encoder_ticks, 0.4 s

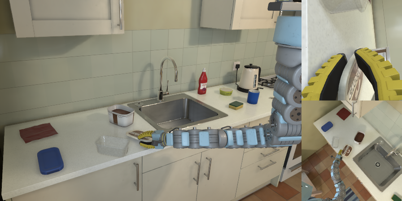R joints 14 -2 28 29 -4 -17 -27, 621 -335 35, 77 -57 -29, 23 -17 96, 14. Torso joints 299. Base. Camera 747 681 658, -16 -92 -37, -99 17 1
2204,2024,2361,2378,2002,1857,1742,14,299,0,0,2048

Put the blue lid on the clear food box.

2190,2027,2360,2381,2008,1848,1737,17,299,0,0,2048
